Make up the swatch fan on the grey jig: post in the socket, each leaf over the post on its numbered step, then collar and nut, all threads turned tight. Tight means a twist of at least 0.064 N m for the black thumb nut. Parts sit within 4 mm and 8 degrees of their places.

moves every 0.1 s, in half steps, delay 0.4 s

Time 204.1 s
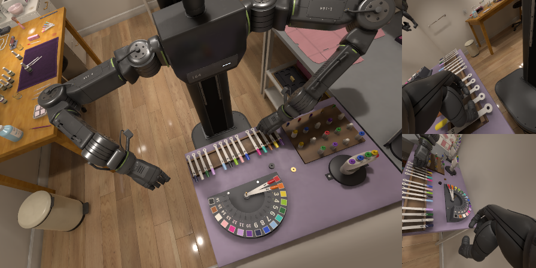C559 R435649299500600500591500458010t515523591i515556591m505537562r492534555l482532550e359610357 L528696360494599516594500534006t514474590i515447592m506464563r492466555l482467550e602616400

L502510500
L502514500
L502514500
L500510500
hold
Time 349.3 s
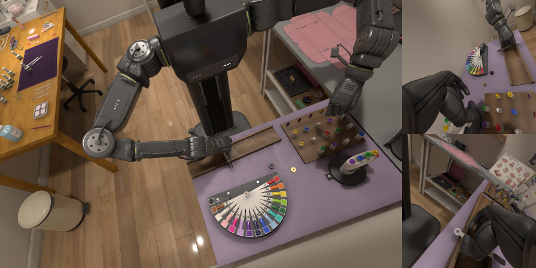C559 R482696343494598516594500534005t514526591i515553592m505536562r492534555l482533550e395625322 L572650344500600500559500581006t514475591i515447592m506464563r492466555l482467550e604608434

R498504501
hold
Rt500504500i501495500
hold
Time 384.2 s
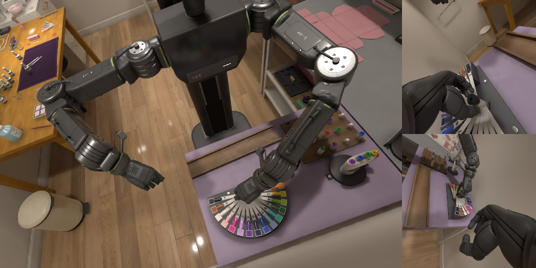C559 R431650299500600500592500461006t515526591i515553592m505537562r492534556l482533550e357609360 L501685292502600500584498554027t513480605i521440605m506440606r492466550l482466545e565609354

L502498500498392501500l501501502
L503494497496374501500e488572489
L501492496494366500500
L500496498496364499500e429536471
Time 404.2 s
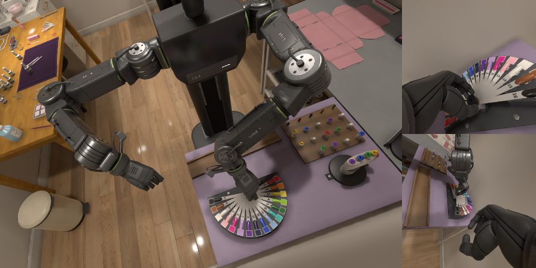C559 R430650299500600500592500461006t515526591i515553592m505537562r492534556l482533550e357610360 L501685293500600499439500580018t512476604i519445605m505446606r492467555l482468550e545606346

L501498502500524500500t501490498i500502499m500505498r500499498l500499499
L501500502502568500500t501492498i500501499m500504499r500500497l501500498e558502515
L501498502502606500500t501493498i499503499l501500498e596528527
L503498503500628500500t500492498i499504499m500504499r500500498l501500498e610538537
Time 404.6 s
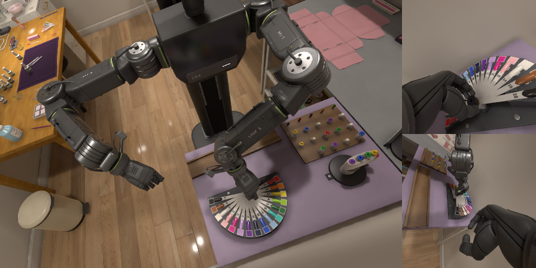C559 R430650299500600500592500461006t515526591i515553592m505537562r492534556l482533550e357609360 L501685293500600500439500580018t512478604i520448605m505446605r492467555l482468550e544605346

L503498503498634501500t500491498i499505499m500505498r500500498l500500498
L503500505500638502500t500490497i499506498r500500498l500500498
L501500504500626502500t500488497i499507498m500506498r499500498l500500498
L502498500498606501500t500487496m500507498r499500498
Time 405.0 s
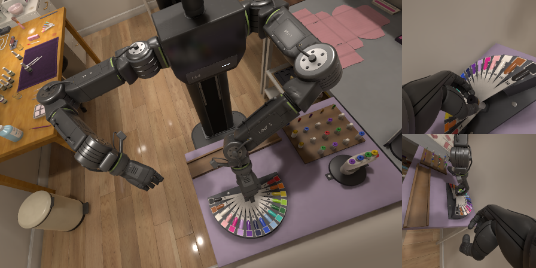C559 R430650299500600500592500461006t515526591i515553592m505537562r492534556l482533550e357609360 L501685293500600501487499599016t513475604i520447605m505447605r492466552l483467547e557607350

L502496499497586503500r500500498l500499498
L503496497497580503500r500499498
L502498500500588502500
L501498502500604502500
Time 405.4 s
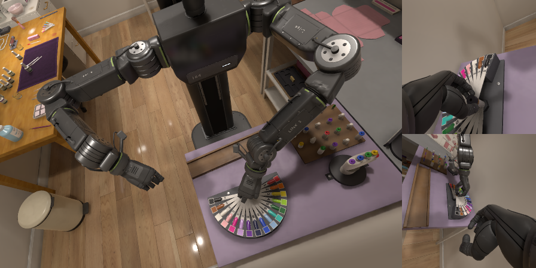C559 R430650299500600500592500461006t515526591i515553592m505537562r492534556l482533550e357609360 L501685293501600502553498585015t513475604i520448605m505447605r492466550l482467545e564605353

L501498504500618502500
L499498504500628502500e411562469
L499498506501606504500
L499498506501564504500
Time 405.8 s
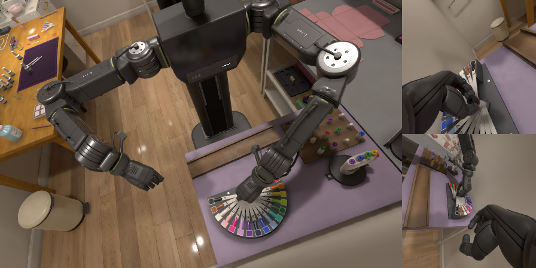C559 R430650299500600500592500461006t515526591i515553592m505537562r492534556l482533550e357609360 L501685292502600500588498547015t513475604i520448605m506447605r492466548l482466544e566612354

L501498504500526502500
Lt500489497i499505498m499506497r500499499l500499499
Lt499491498i500504499m499505498
hold
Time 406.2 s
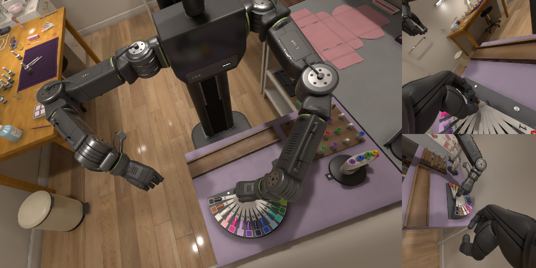C559 R430650299500600500592500461006t515526591i515553592m505537562r492534556l482533550e357609360 L501685292500600500598501481015t513475604i520448605m506447605r492466548l482466544e556624351

Lm500504498r500499499
Lt500494498i499503499m500503498r500499500
L501498502500498498500t500498500i500501500m500501500r499500500
L501498502500496498500t500501500i500499500m500499500r500501500
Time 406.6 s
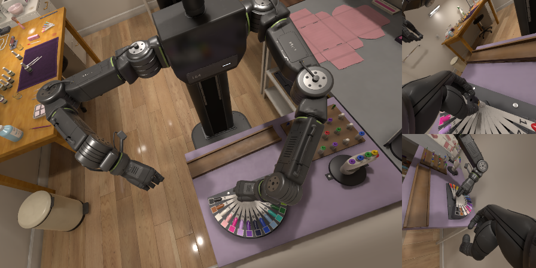C559 R430650299500600500592500461006t515526591i515553592m505537562r492534556l482533550e357609360 L501685293499600500597501475015t512475604i520448605m505447605r492465547l482465543e552625350

L501498502498494500500t500501500i500498500m500499500
L501500502498484500500t500502500i500498500m500498500
L501500502498448500500t500502500i500497500m500498500e550486515
L501500502500408500500t500504500i500496500m500496500
L503498505500380500500i500496500m500496500r500500503l500502502
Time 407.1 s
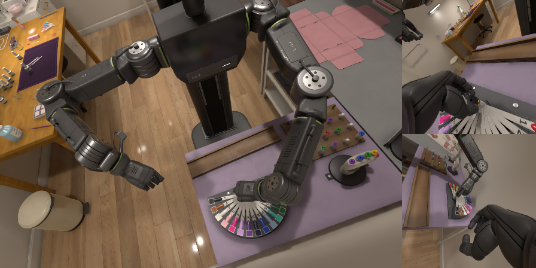C559 R430650299500600500592500461006t515526591i515553592m505537562r492534556l482533550e357609360 L501685293500600500597500476017t512476605i520447605m505446605r491465547l482465543e552625350

L499496506500376502500r500501503l500501504e546402512
L497496505497392503500r500501506
L499496504497412503500i500499500l500500502e471382486
L500498506499426504500r500500502l500500503e473428491
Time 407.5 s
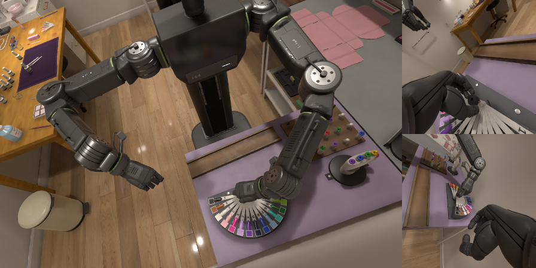C559 R430650299500600500592500461006t515526591i515553592m505537562r492534556l482533550e357609360 L501685292502600500600498503023t512479605i520444605m505444605r492465547l482465543e560623352

L500498508501426504500r500500502e498490500
L501500504501406502500r500500502l501501503e508542500
L502496499498384501500
L501494496496370501500e468548481
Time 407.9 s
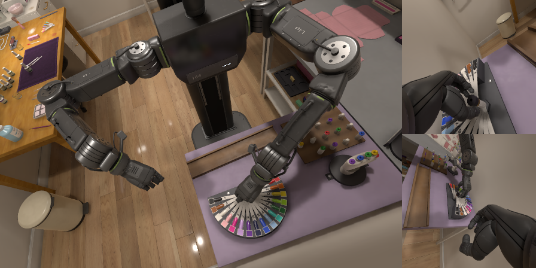C559 R430650299500600500592500461006t515526591i515553592m505537562r492534556l482533550e357609360 L501685292502600500576499565027t512481604i520441605m505441605r492466553l482466546e564604353

L499494498496366501500
L498496500496364499500e410512464
Re501500496 L500498502499374498500t500496500i500503500m500504500e394486464
L501498502499414498500t500495500i500505500m500505500e413470476
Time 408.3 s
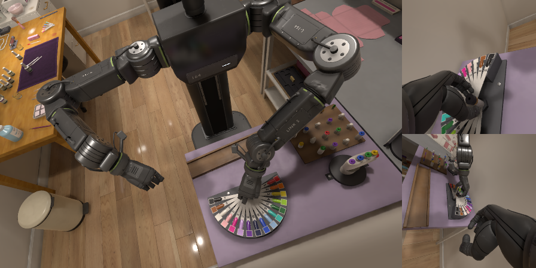C559 R431650299500600500592500461006t515526591i515553592m505537562r492534556l482533550e357609360 L501685293500600502523498597028t512481604i520441605m505441605r492466555l482468550e562608352

Lt500495500i500505500m500505500
Lt500495500i500505500m500505500e476480496
Lt500496500i500505500m500505500
Lt500501500i500505500m500500499
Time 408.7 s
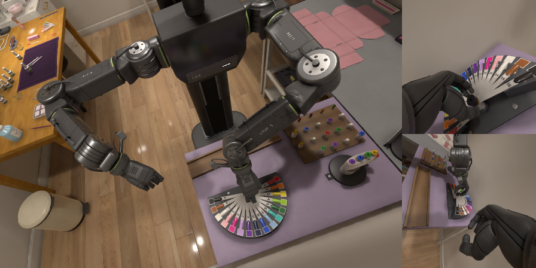C559 R430650299500600500592500461006t515526591i515553592m505537562r492534556l482533550e357609360 L501685292499600500455499589026t512480605i520441605m505441605r492466555l482468550e551609348

Lt500498499i500502500m500502499
Lt501491498i499502499m500504498
L501498502500512500500t502485496i499504498m500507498r500500498l500500498
L501498502500550500500
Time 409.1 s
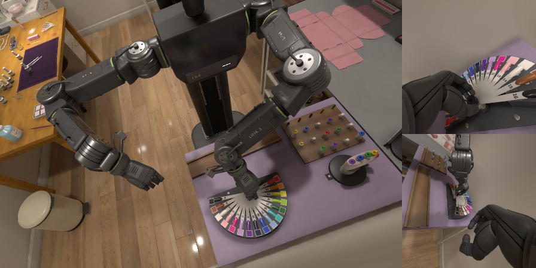C559 R430650299500600500592500461006t515526591i515553592m505537562r492534556l482533550e357609360 L501685293500600500439500579017t512476605i520447606m505446606r492466555l482468550e544605346

L501498502500592500500t501489497r500500497l501500498e581510523
Re500500498 L501498504500622500500t500489497l501500498e607534534
L503498505500632500500t499488496i499506498m500508497r500500498
L503500505500636502500t499486496r500500498l500500498
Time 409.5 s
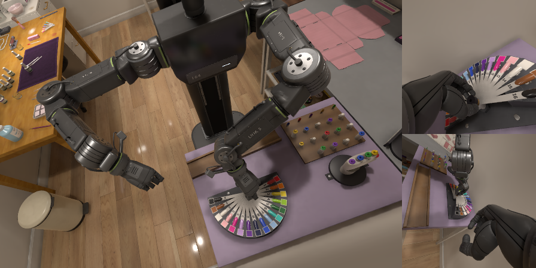C559 R430650299500600500592500461006t515526591i515553592m505537562r492534556l482533550e357609360 L501685293500600500440500580015t513475605i520448605m505447605r492466555l482468550e545605346

L501500504500632502500t499485495i498507498m500509496r500500498l500500498
L501498502500614502500r500500498
L502496499497594503500m500509497r500500498l500499498
L503496497497580503500i499506498
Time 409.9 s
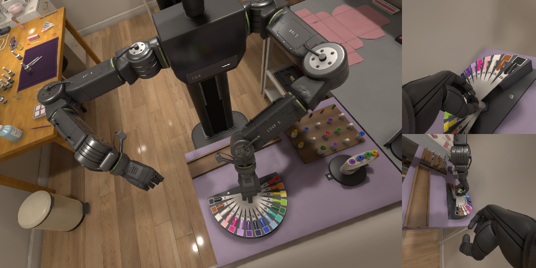C559 R430650299500600500592500461006t515526591i515553592m505537562r492534556l482533550e357609360 L501685293501600501499499600014t514475604i520449605m505447606r492466552l483468547e559608351

L502498499500584502500
L502498500500598502500r499499499l500499499
L501498502500614502500
L501498504499626504500
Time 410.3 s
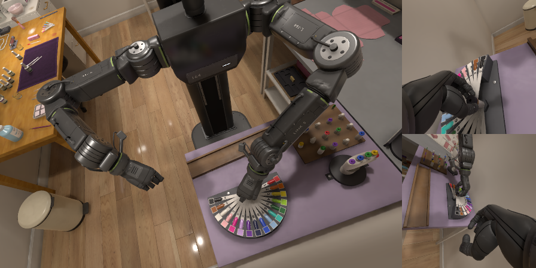C559 R430650299500600500592500461006t515526591i515553592m505537562r492534556l482533550e357609360 L501685293502600501565498576014t513475604i520449605m505447605r492467549l483467545e564603353

L499498504499618504500e404546465
L499498506501580504500r500499499l500499500
L499498506500540502500
L501498504
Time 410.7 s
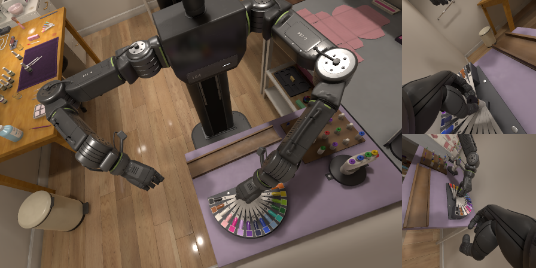C559 R431650299500600500592500461006t515526591i515553592m505537562r492534556l482533550e357609360 L501685292502600500595498530014t513475604i520449605m505447606r492466548l482466543e565619354

hold
hold
hold
L501498502500498498500t500490498i499504499m500506498r500499500
